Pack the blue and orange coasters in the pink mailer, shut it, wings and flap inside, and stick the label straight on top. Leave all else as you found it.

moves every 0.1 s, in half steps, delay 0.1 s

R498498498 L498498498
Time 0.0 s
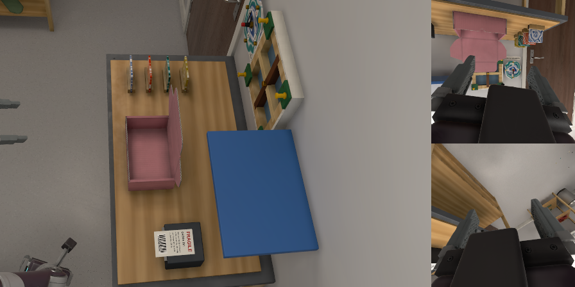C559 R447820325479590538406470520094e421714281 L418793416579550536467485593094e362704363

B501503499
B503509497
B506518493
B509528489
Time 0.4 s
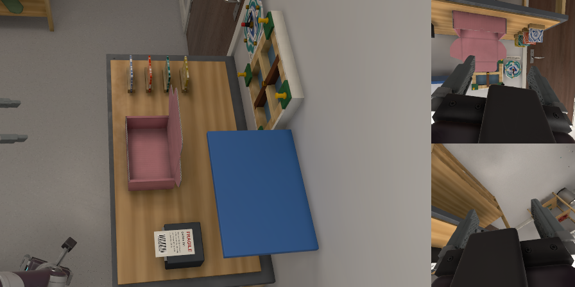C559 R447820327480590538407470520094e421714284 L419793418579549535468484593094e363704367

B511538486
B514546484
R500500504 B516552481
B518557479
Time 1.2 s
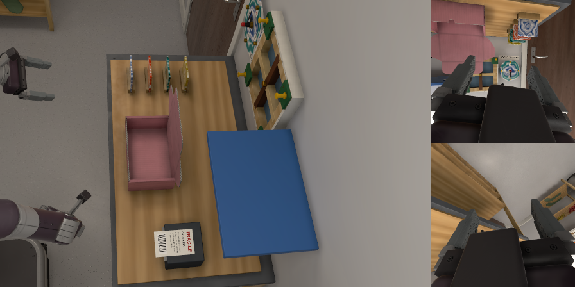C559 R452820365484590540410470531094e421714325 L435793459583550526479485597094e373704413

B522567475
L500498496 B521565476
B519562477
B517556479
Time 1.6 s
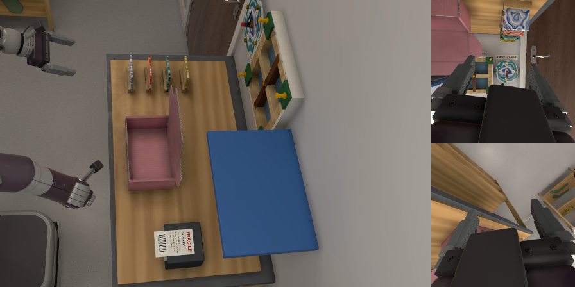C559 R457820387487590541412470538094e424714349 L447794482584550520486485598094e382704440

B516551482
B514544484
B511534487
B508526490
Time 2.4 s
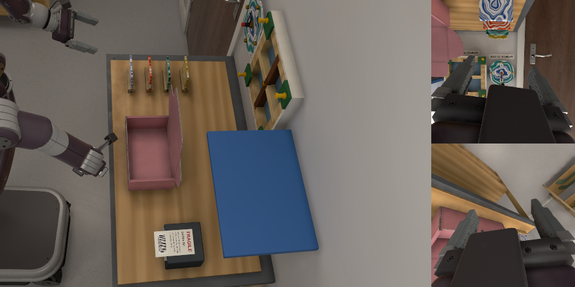C559 R462820405490590542415470543094e427714369 L458793500586550515492485599094e390704462

hold
hold
hold
hold
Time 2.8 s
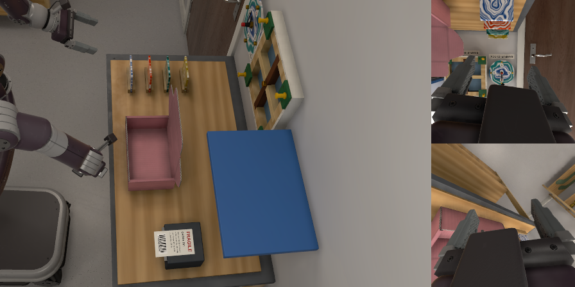C559 R462820405490590542414470543094e427714369 L458793500585550515492485599094e390704463

hold
hold
R502498496496494496500 L504502496506504504500
R506498495493488491500 L510508495509508509496
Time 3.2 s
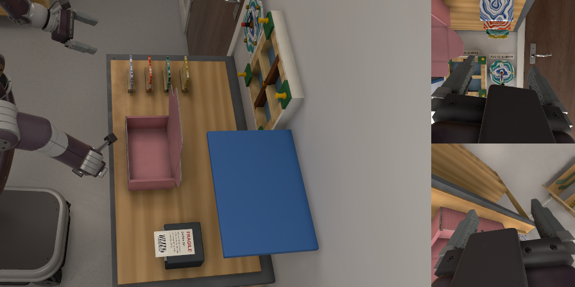C559 R462820404490591541414472542094e427714369 L458794500585550515493483598094e390704463

R511498491487482487500 L517512493517514513500
R513498487481474484495 L523518492523520518497
R519496484474466478500 L529522490530526523500
R526496480470460474500 L533524489536530527494
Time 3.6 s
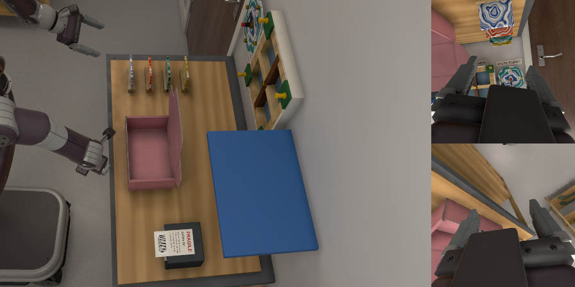C559 R465820402494596527405487528089e425713371 L463798499580559512509468594087e393705464

R534492477467452467497 L537528487544536532500e526502504
R538492473463448463494 L539530485549540538491e532502503
R545488469461444461500 L545536484552538550500e542506497
R549486470463444461496 L547538486553534560489
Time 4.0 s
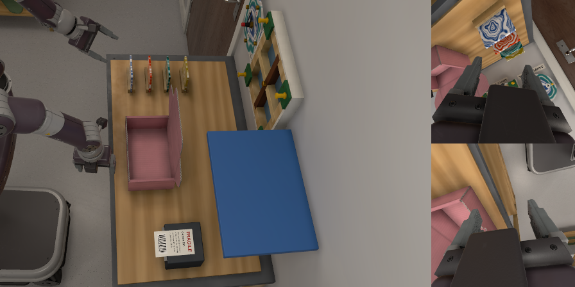C559 R474818397514599503401515492083e422711375 L472805496564575515545447572072e400706464

R553484468465442461500 L545534488553524568500
R559482467471442462494 L539528489553518570493
R567480465487450463500 L529520490547522566500
R571478466507460464495 L523516492539530561495
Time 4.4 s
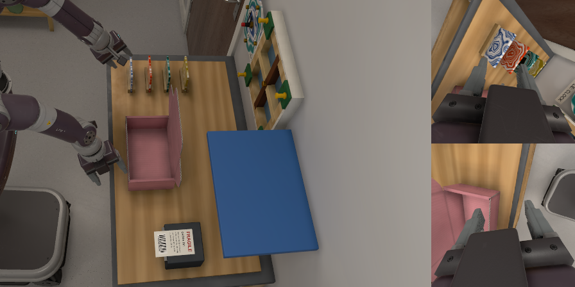C559 R486814391541591496420534451073e420711373 L481811494528588537580457542054e418710461

R567478469535480469500 L519514493528530556500
R567476471556496474495 L517514493518526550497
R569472471550484474500 L515512493511520543500
R566474473530464470497 L514512495507516537500
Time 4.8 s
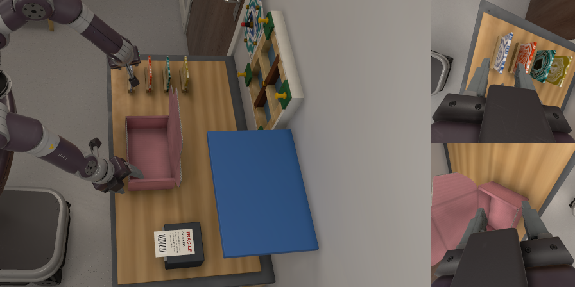C559 R501810385557577528436563456063e426711364 L485815492504588548597485520046e432717459

R558474475509446467500 L510508497504512526500
R548478478493438463496 L506504496503508518500
R542482481485434461500
R539484485483434461497 L500500500500502502497
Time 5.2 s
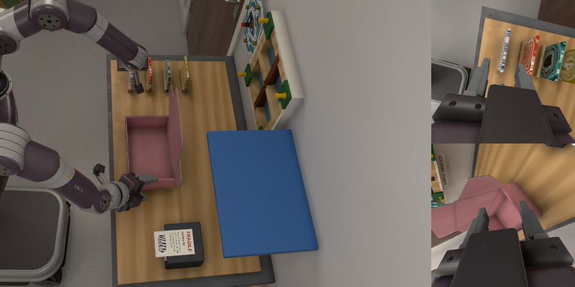C559 R512806381557564552477573435056e435716354 L487816492494587550599500513046e438721458

R535484487481436462500 L498500502500500500497
R533486491481436462497
R531488492479436462500 L498498500
R529490492477436460497
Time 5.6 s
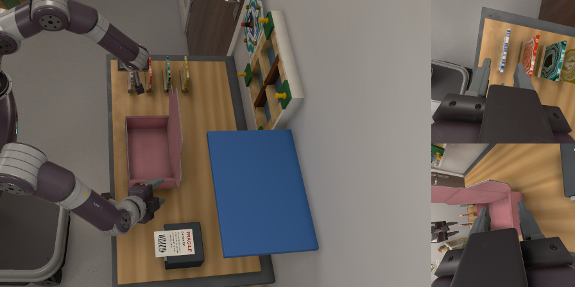C559 R519803379545559567529562427050e443723348 L487816492493587550599500513043e438721458

R525490494477436460500
R522492496477438462497
R522492496475438464500
R520494496473440466500
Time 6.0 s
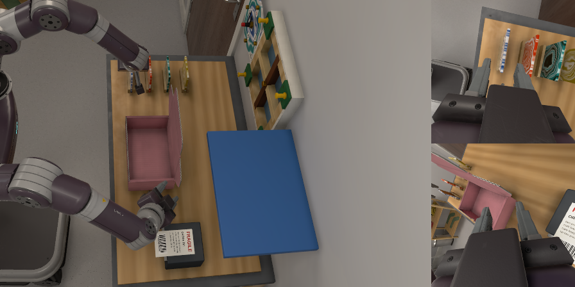C559 R525802377528562574574535443044e450731346 L487816492494587550599500513043e438721458

R516496497475446468500
R514496499476452472497
R512496501480460476500
R510496501484466481500
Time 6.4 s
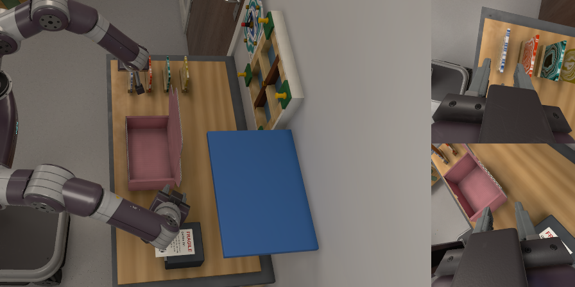C559 R528801377515570569595510470041e456738347 L487816492493587550599500513043e438721458

R506498500487476485500
R502498500491484489500
R500498500494492496500
hold
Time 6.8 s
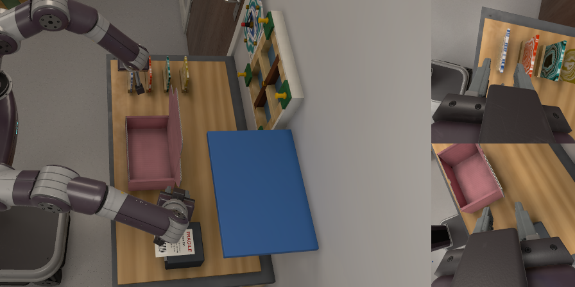C559 R529801377511574566599500483041e457740348 L487816492493587550599500513043e438721458

hold
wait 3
R496496502 L496496500
hold
hold
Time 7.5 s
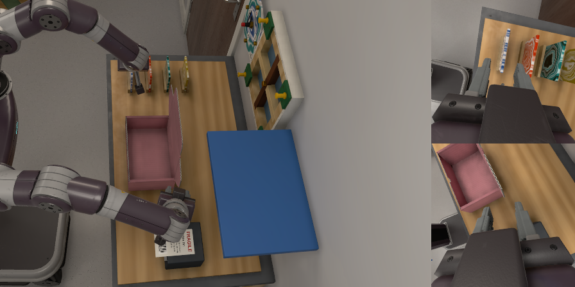C559 R529801377511575566598501483041e457740348 L487816492493587550599500513043e438721458

R496498500
hold
L498500502
L495512512
L494524522
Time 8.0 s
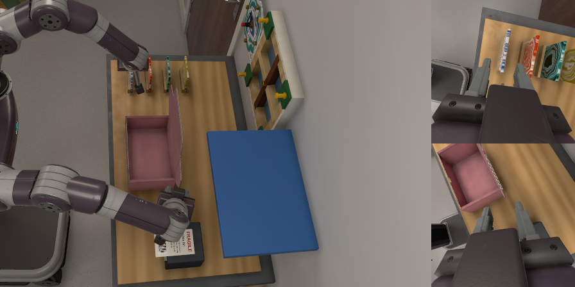C559 R529801377511574566598501483041e457740348 L487817492493587550599500513043e438722459

L496534528
L495538532
L494542530
L494542526
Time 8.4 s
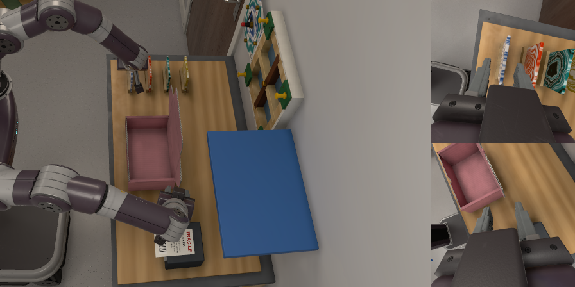C559 R529801377511575566598501483041e457740348 L486825499493587550599500513043e441726463

L496536522
L494532520500500500485
L495518512
hold
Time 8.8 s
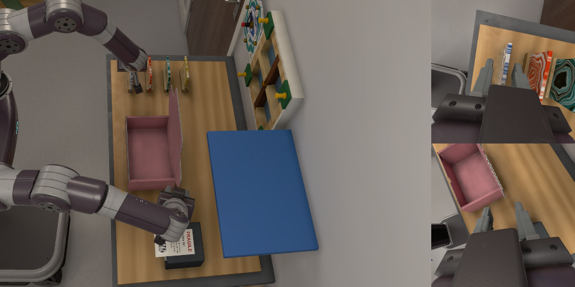C559 R529801377511575566598501483041e457740348 L485832503493587550599501513028e444730465

hold
L498498500500502498472
hold
L498498500500500500500
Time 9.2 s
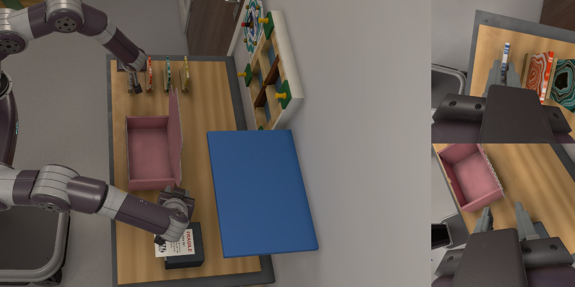C559 R529801377511575566598501483041e457740348 L485832502494587550599500513012e444730465

hold
hold
hold
L498478500
L498460498
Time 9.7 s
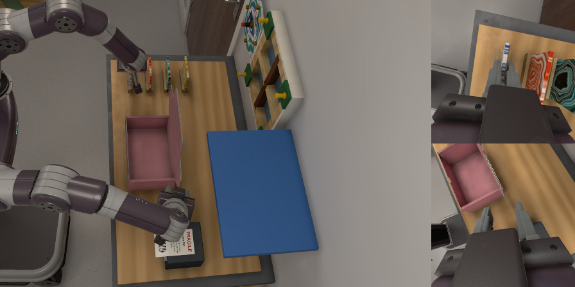C559 R529801377511575566598501483041e457740348 L485832502494587550599500513012e443729465

L501452488500502500500
L504456476500508500500
L509464461502518502500
L512472449504526506500
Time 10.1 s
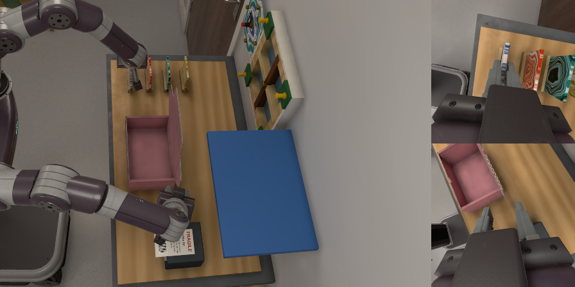C559 R529801377511575566598501483041e457740348 L486823499496587550600500509012e439724462

L513474441505538512500
L515470435507548515500
L518464423511558517500
L521460413513566519500
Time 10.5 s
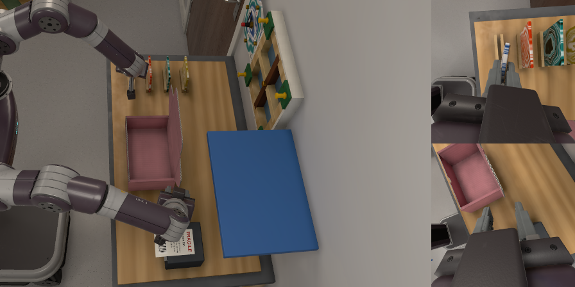C559 R529801377511575566598501483041e457740348 L490817486504584554597509479012e436720453

L526458400516574523500
L528460396520578524500
L533468392522578524500
L533478394522574524500
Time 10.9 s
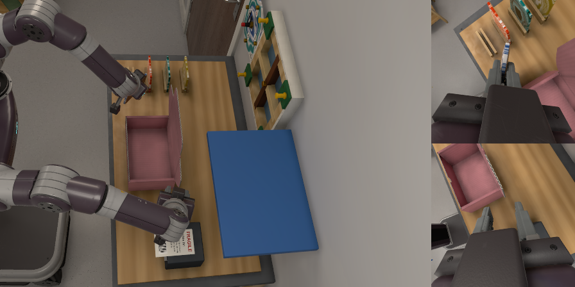C559 R529801377511575566598501483041e457740348 L495809466521578558570529435012e432717441

L534490402522566522500
L531500412523558518500
L528510426519546516500
L525514438515538513500
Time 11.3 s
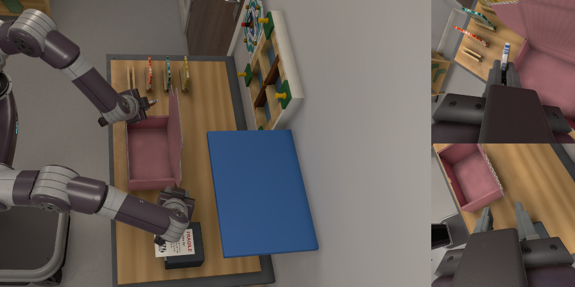C559 R529801377511575566598501483041e457740348 L502808446537573558530549418012e433720432

L520514453511528509500
L513510469510520505500
L505506484
hold
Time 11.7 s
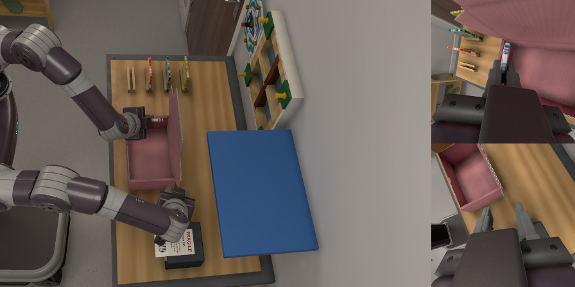C559 R529801377511574566598501483041e457740348 L506811436542571557512558419012e435724427

hold
L498498504500500500500
L500500504
L506514502
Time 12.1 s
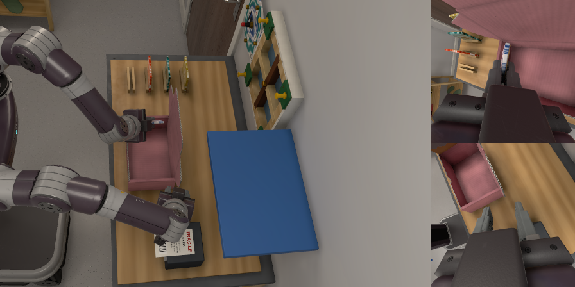C559 R529801377511574566598501483041e457740348 L506811436543571556512558419012e435724427

L514532503
L517548507
L519558510
L511564515
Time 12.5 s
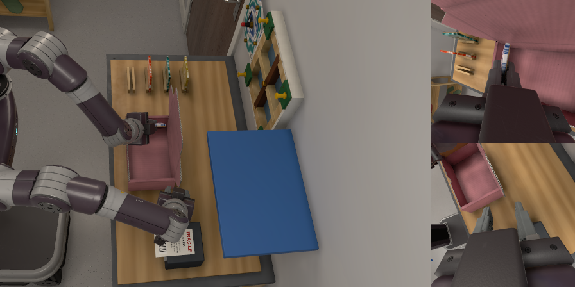C559 R529801377511574566598501483041e457740348 L509819437542571557512558419012e441731426

L505564516
L499554514
L497538510
L496522506
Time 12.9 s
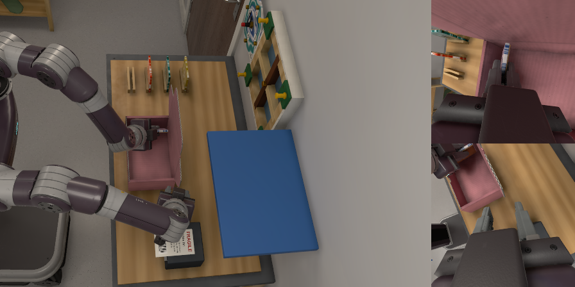C559 R529801377511574566598501483041e457740348 L511831440542571557512558419012e446738426

L498508502500500500516
hold
L498500502
hold
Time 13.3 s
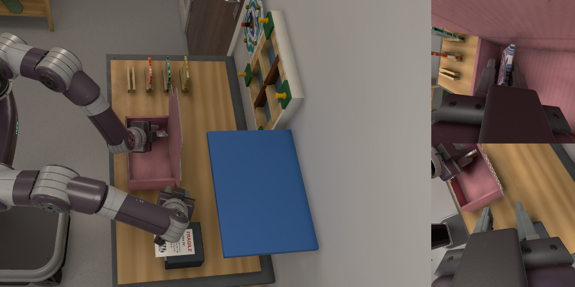C559 R529801377511574566598501483041e457740348 L511833440542571557512558419028e446739426

L498498502500500500528
hold
hold
hold
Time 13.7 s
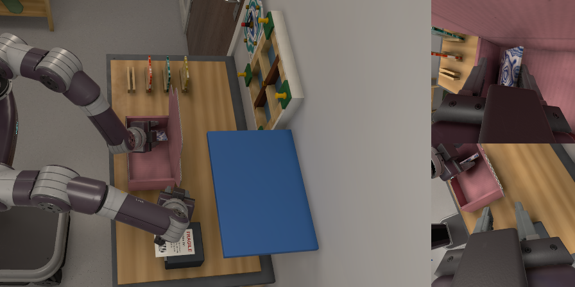C559 R529801377511574566598501483041e457740348 L511833440542571557512558419056e446739426

hold
hold
hold
hold
L498498504
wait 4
L498510494
L499520488
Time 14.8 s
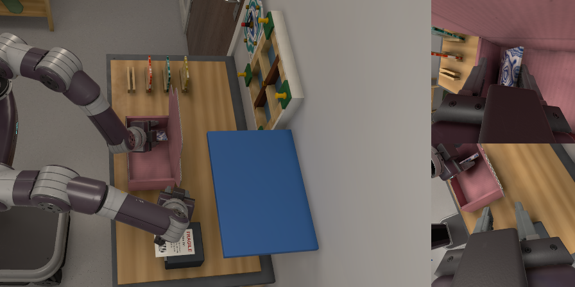C559 R529801377511574566598501483041e457740348 L511833440542571557512558419056e446739425

L501524484
L501524484
L499520482
L499514482
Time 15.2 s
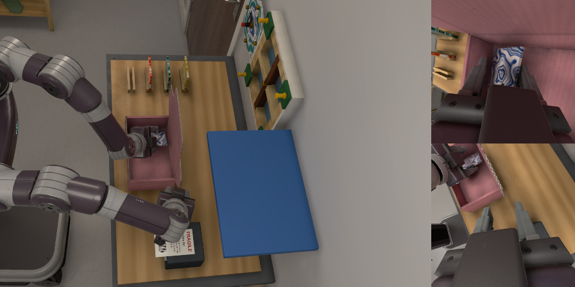C559 R529801377511574566598501483041e457740348 L511839437542571557512558419056e448744422

L502508480
L502498478
L501472484
L498446494
